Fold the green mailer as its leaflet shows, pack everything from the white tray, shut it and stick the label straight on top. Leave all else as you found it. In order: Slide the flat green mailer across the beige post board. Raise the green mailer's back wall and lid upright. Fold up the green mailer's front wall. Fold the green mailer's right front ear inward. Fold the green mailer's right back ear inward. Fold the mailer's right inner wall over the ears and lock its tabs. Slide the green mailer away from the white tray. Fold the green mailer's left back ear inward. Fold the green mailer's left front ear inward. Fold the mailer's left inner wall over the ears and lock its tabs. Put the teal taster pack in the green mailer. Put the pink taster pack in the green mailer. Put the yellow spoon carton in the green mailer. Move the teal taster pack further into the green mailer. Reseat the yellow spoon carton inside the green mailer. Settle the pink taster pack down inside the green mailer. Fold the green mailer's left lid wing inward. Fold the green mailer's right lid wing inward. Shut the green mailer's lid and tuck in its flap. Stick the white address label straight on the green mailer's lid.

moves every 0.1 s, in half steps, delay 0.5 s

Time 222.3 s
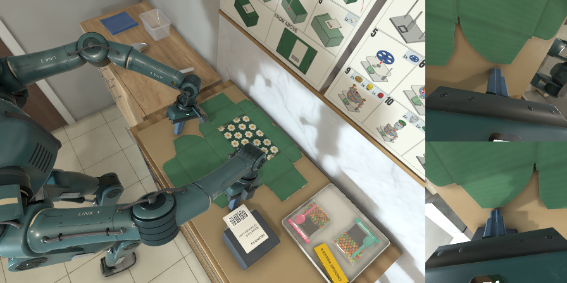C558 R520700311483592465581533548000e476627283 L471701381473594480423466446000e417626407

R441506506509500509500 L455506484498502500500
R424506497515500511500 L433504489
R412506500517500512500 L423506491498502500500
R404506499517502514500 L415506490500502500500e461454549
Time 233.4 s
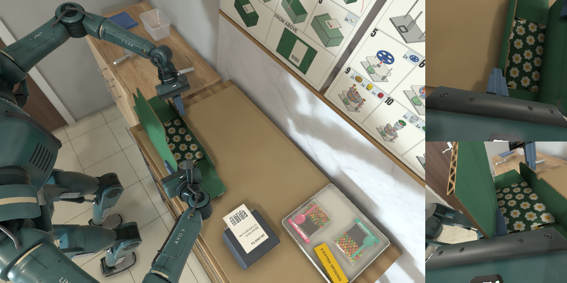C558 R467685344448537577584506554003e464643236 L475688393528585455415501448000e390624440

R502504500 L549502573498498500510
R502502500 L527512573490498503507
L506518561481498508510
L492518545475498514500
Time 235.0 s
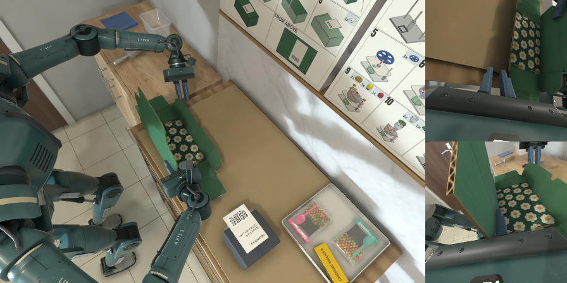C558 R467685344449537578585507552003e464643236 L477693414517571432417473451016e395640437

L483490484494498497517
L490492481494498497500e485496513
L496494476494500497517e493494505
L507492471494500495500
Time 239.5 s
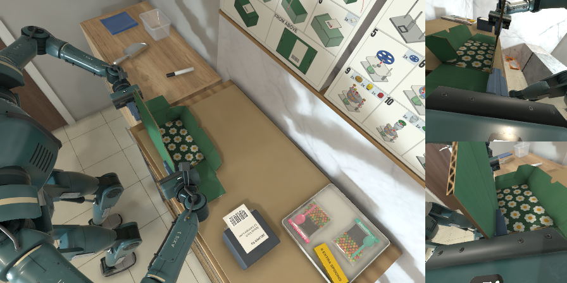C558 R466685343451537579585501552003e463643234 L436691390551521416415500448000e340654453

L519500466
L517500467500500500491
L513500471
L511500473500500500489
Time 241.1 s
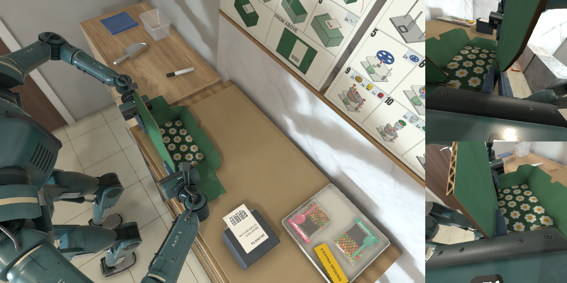C558 R467685343451537579585502553003e463643235 L447690377551521417415500448011e352658451

L508484583515500509500
L518484582517500512524
L522484583519500512500
L522484581519500512520
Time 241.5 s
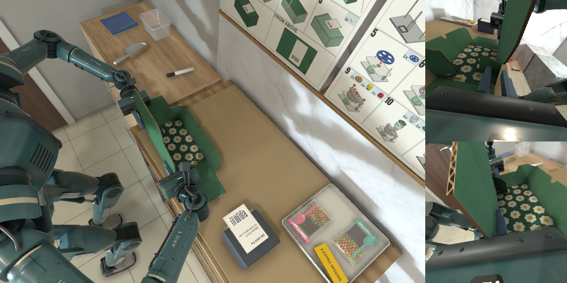C558 R467685343451537579585502552003e463643235 L444690384551521417415500448026e347656452

L522484581519500512500
L522484583519500512519
R500500498504500500500 L520484580519500512500
R503494494508500503500 L518490580517498512510
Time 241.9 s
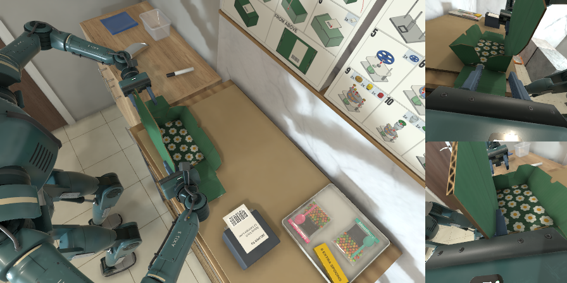C558 R467685343451537579585502552003e463643235 L444686400550530419415500448057e345648454

R503488494510500503500 L507522571513500507500e528488499
R503484494510500503500 L494556558508500505500e520504498
R501484494512500503500 L495578528e513528493
R501486494510500503500 L502584500e513538491
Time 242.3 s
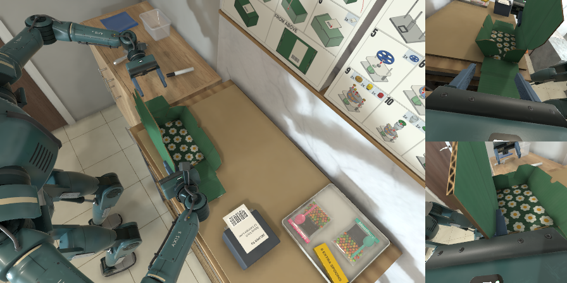C558 R467685343451537579585502552003e463643235 L449682420546547424414500448090e350643455

R500492496506500501500 L505556492e513520495
L502522498e504506498
hold
hold
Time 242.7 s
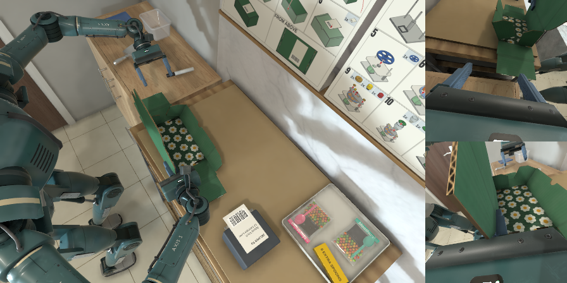C558 R467683342450531581585500552003e462644233 L451687435543557430414500448100e356641455

hold
hold
L512500483
L521500466
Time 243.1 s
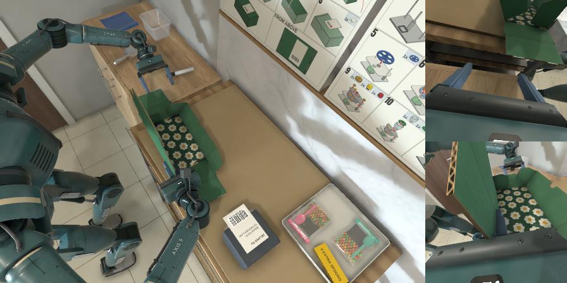C558 R467681341450527582585497552003e461644232 L451698436543557430415500448100e359646453

L526500456
L526498460502502498500
R500504502498500500500 L523494472507504491500
R498508504496500500500 L520488482509504487500
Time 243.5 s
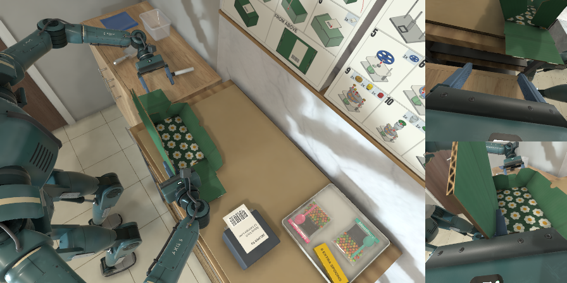C558 R467681341450527582585497552003e461644232 L452698435543557430415500448100e358646453

R498510504494500497500 L515476485509506495500
R495514506492500495500 L516464481503508506500
R495516506492500495500 L517460471500510518500
R497516506492500495500 L519466466498512524500
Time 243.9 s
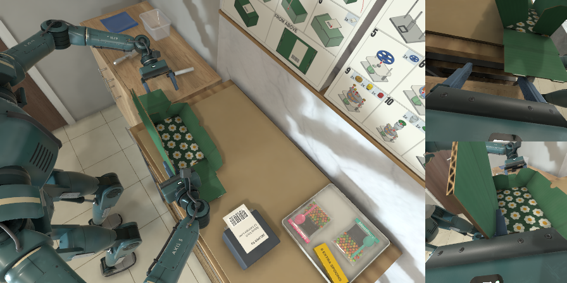C558 R467681341450528582585497552003e461644232 L457698427542557430414501449100e362647453

R498512504492500497500 L524472460495514528500
L526478456493514531500
R498506500496498500500 L527484452491514533500
L524488454491512529500
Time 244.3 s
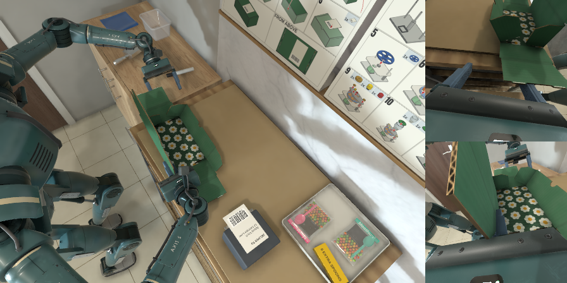C558 R466683342452533581585497552003e462644233 L460692423539560430411504454100e364644452

L522492458494504524500
L520492462498498518500
L520494464500504516500
L522498462500510516503
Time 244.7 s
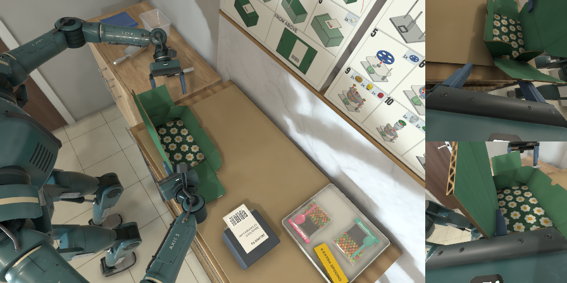C558 R466685343453537580586497552003e462643233 L465686414518564425408483464100e379641447

L520502464506510517500
L513502471512506519494
L504502478512502519500
L498504482512500517484
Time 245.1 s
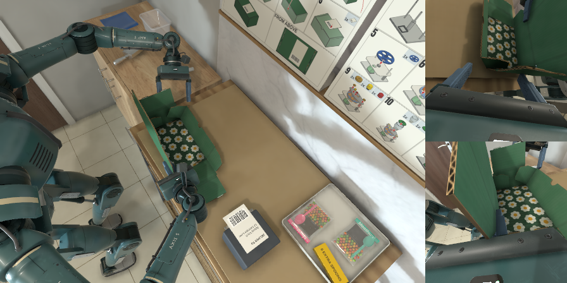C558 R466685343453537580585497552003e462643233 L470684405505563422411467468100e392640439

L496506483515498511500
L496506483522498506482
L495506485528498505500e493466511
L495508489532498503483e495460506
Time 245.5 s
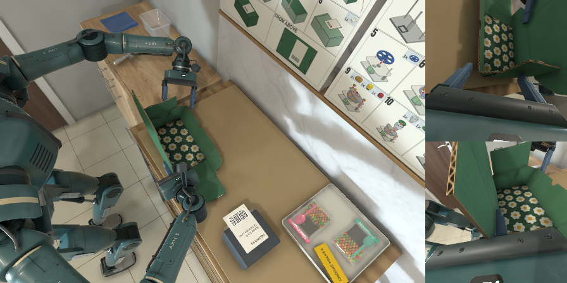C558 R466685343453537580585497552003e462643233 L473684398491567426415456471098e404639428

L495510489534498505500
L497512494536496505489
L501514494535496507500
L504516496531494507496
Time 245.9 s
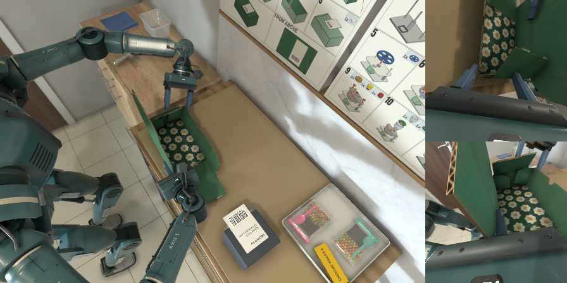C558 R466685343453537580586497552003e462643233 L472685395485575435418454465072e405636427

L504516496520496504500
hold
hold
L502514500506484499500
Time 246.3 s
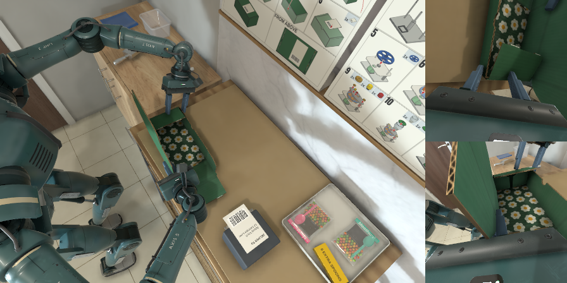C558 R466685343453537580586497552003e462643233 L470685394482588456421461453055e406627426

L501514506512470501497
L501512508514464501500
L503512510514462501496
L503512510510462501500
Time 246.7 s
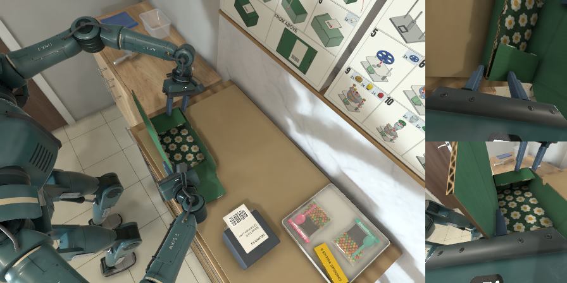C558 R466685343453537580586497552003e462643233 L471686394480592466423464448052e408624422

L501514512506462499500
L501514512504462496500
L499514512504460496500e476482524
L499514512504460498500
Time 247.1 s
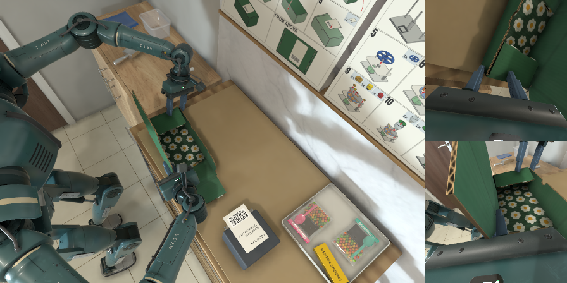C558 R466685343453537580586497552003e462643233 L470686395484594470435467431049e406622424

L499514510502462500500
L497514506496464504500
L498514500491466507491
L496514496489468513500
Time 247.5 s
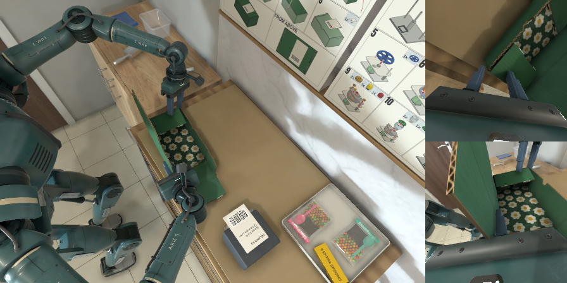C558 R466685343453537580586497551003e462643233 L469686397491595470457469415048e403619427

L497514494490470517485
L499516492501472514500
L501520494515472509500
L499524492523478512500
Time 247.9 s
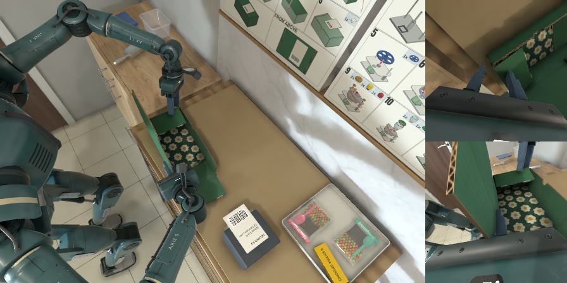C558 R466685343453537580586497551003e462643233 L468686398496594466482466408047e399617431

L495530487524484518500
L489536485522490526500
L485538485517496532500
L485536489512500523503
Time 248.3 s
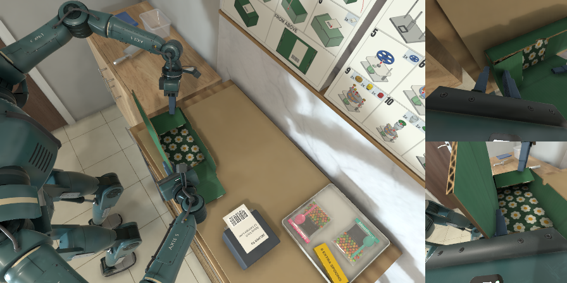C558 R466685343453537580586497551003e462643233 L467686396494592462505462408030e399618431

R500506500 L492520495505500509500
hold
hold
L496508502500500500497
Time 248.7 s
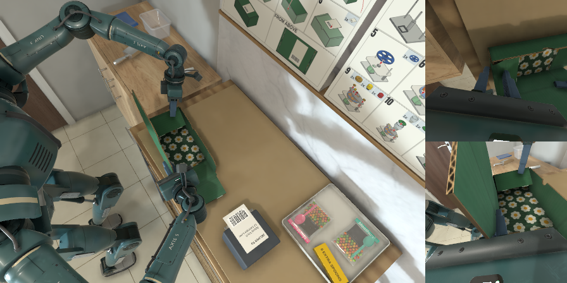C558 R466685343453537580586497551003e462643233 L467687394483595475520478404029e404614425

L496508502500500500508
L498508500500502500510
hold
L498506502500500500492
